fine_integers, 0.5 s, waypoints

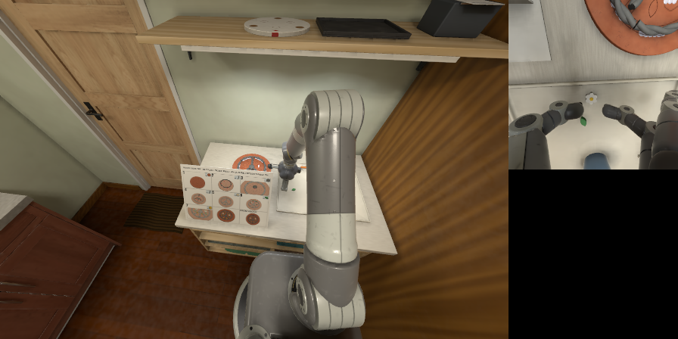R 588 47 907, 9 -1 -100, 99 -11 9, 29, tips 0 -27 158, 30 122 160, 0 25 160, -30 125 157. Base. Camera 16 164 1702, 63 6 -77, 10 -100 0
58815,4691,90664,22841,20529,886,2852,0,-2728,15792,3034,12165,15972,0,2454,16022,-3034,12506,15664,0,0,0

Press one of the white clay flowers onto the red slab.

58868,4600,87412,22746,20628,902,2833,0,-2715,15798,3034,12530,15632,0,2465,16013,-3034,12536,15682,0,-2,0
